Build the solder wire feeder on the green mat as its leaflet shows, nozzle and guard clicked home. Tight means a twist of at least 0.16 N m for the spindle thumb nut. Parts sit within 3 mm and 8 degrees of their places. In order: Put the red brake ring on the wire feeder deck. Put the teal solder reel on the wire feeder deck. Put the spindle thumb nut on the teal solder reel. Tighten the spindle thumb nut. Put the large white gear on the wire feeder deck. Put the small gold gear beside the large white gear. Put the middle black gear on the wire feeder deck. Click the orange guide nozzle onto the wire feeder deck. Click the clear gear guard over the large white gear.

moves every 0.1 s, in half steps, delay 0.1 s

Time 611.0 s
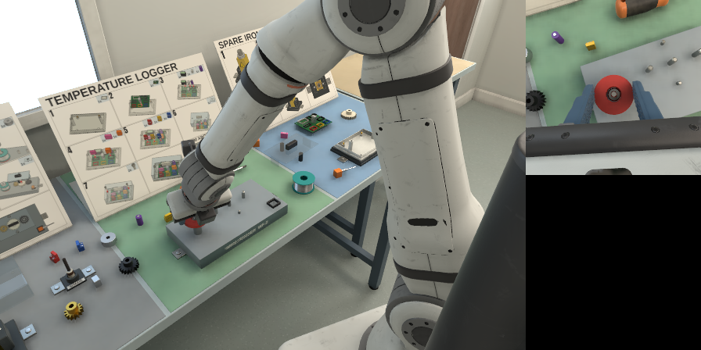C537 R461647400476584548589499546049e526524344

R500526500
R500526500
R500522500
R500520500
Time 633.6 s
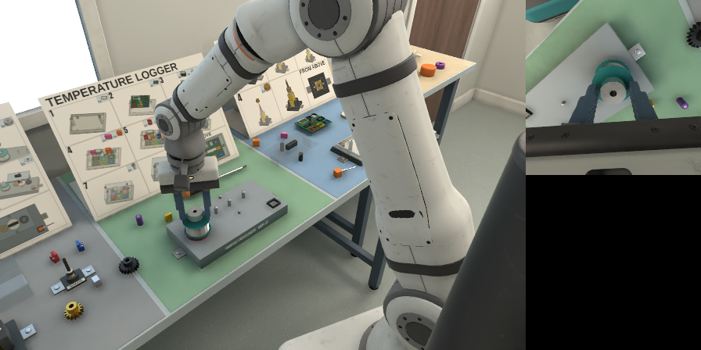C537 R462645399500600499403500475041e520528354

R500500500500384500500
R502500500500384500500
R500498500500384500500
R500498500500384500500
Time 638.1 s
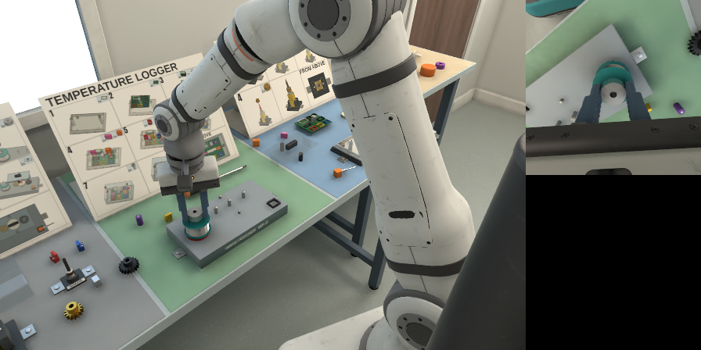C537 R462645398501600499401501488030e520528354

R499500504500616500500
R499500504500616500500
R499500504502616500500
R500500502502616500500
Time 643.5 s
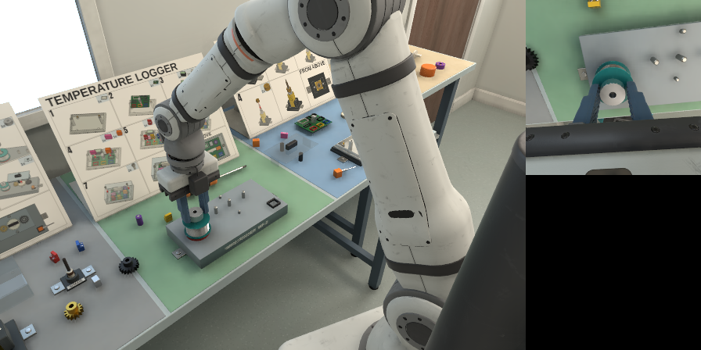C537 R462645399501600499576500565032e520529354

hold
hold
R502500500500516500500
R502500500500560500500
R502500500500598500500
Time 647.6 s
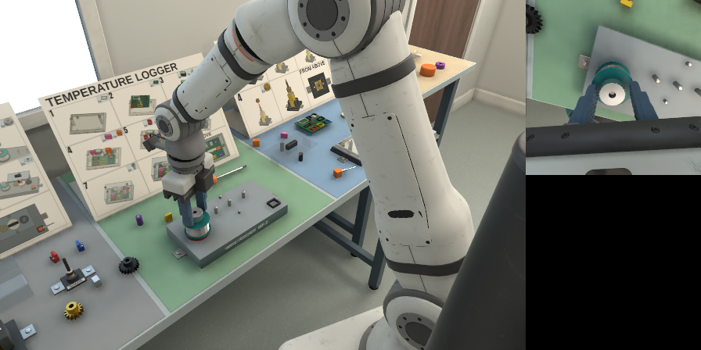C537 R462645399500600499540501591042e520529355

R500498500502390500500
R500498500502384500500
R500500498500384500500
R500500500500384498500
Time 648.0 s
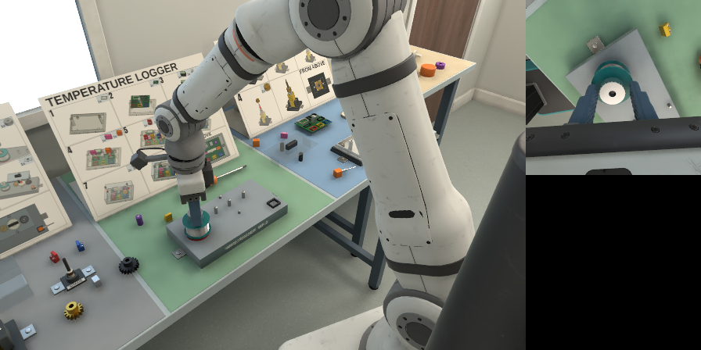C537 R462645399500600500465500594042e520528354

R500500500500384498500
R500500500500384500500
R500500500500384500500
R500500500500384500500
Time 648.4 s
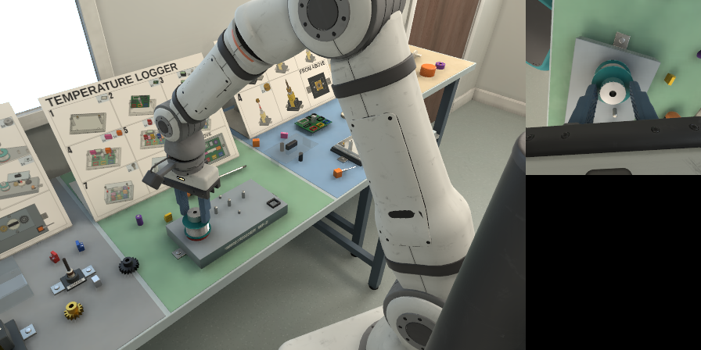C537 R462645399500600500407500537042e520528354

R500498500500384500500
R500500500500386500500
R500500500500386498500
R500500500500384498500
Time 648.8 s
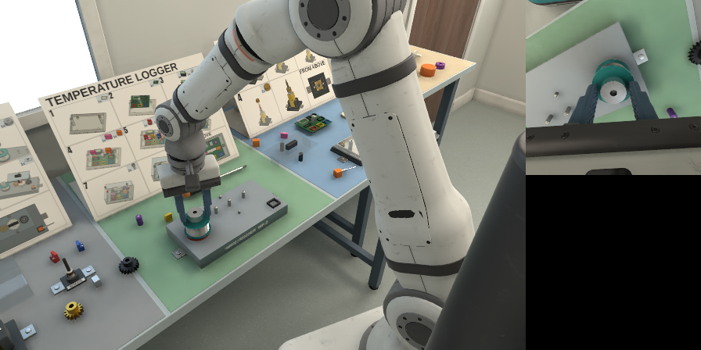C537 R462645399500600500410500456042e520528354

R500500500500384500500
R500500500500384500500
R500498500500384500500
R500498500500384500500
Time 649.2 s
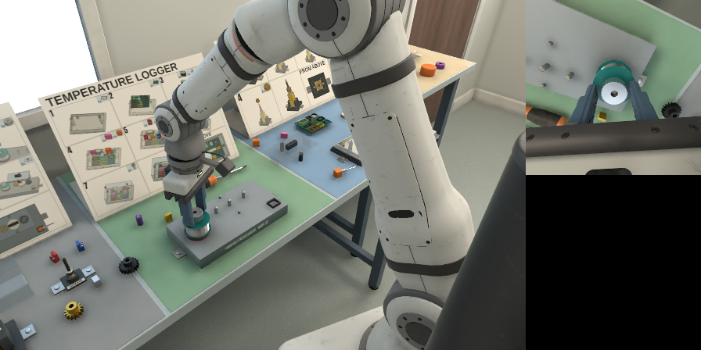C537 R462645399500600500473500404042e520529355

R500500500500384500500
R500500500500384500500
R500500500502384500500
R502500500502384500500
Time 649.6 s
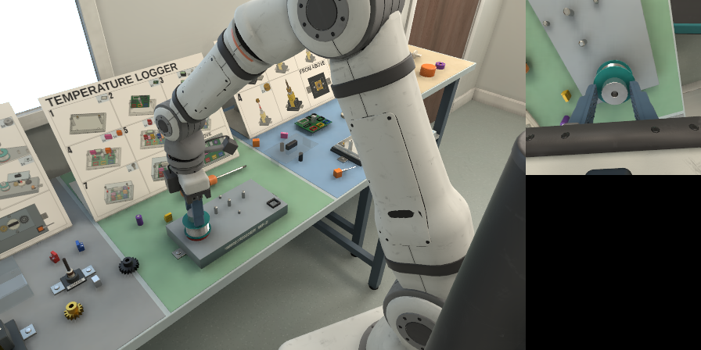C537 R462645399500600499553499415042e520529355

R500500498500384500500
R500500500500384500500
R500500500500384500500
R500498500500384500500
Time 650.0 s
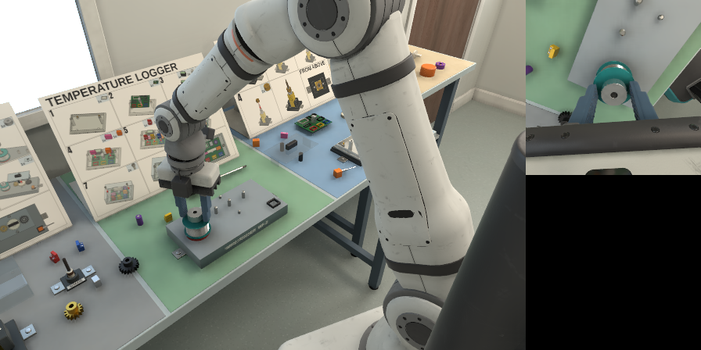C537 R462645399500600499599500483042e520529355

R500498500500384500500
R500500500502388500500
R500500500502422500500
R500500500500466500500
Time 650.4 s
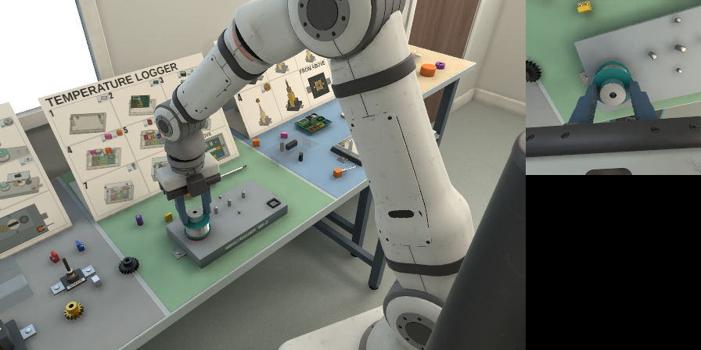C537 R462645399500600500581500559042e520529354

hold
R500500500500500500460
R500498498500502500460
R500500498500502500460
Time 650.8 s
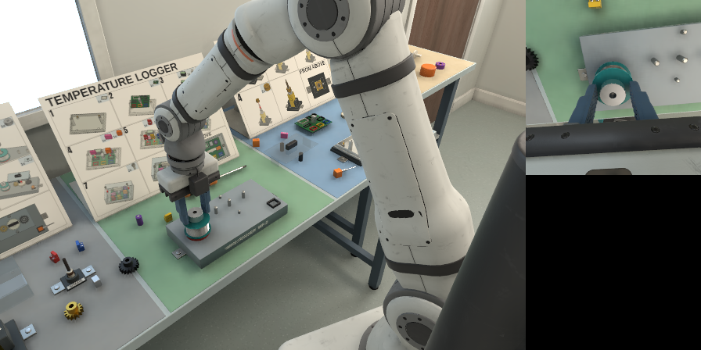C537 R462645399500600500576500565042e520529355

R500500500500500500460
hold
hold
R500500502500504500500
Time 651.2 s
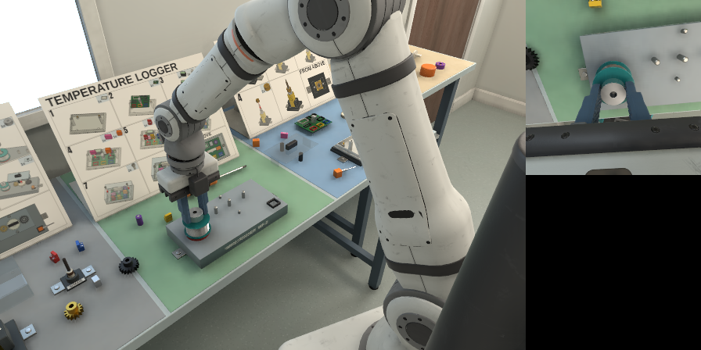C537 R462645398500600500576500565031e520529354

R500500502500538500500
R500500502500582500500
R500500500500608500500
R500500500500616500500
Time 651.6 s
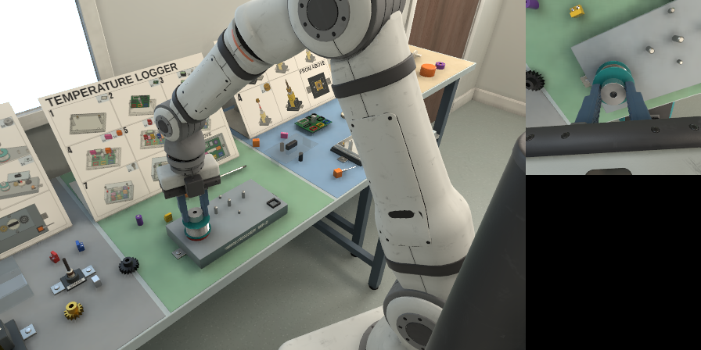C537 R462645399500600500595500532031e520529354

R500500500500618500500
R500500500500616500500
R500500500500616500500
R500500502500616500500
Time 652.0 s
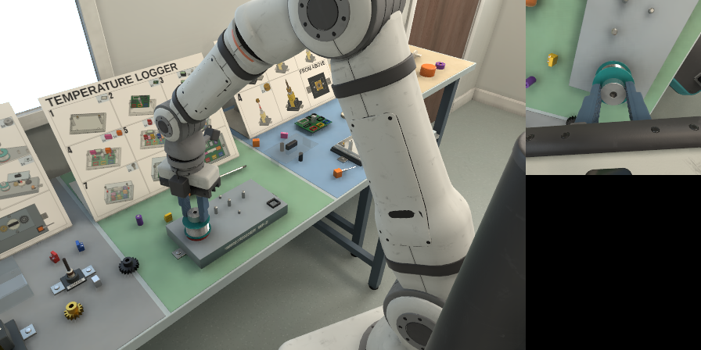C537 R462645398500600500587499451031e520529354

R500500502500616502500
R498500502500616502500
R498500502500616500500
R498500502500616500500
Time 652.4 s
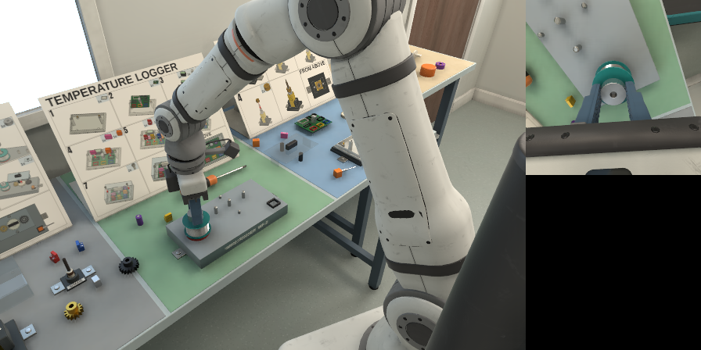C537 R462645398500600499522499402031e520529354

R498500502500616500500
R498500502500616500500
R498500502500616500500
R497500504500616500500
